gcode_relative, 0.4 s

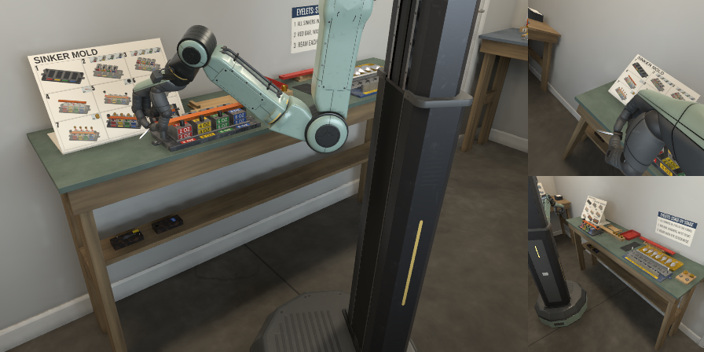R 516 -90 1010, 15 1 -99, 70 -71 10, 2, tips 23 39 129, 25 67 131, 8 52 82, -13 50 73. Base. Camera 336 900 1420, -9 -87 -49, -99 11 -1

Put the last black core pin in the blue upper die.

G91 G1 X-11.9 Y-17.6 Z3.2 A-1.8 B1.8 C4.0 S0.3
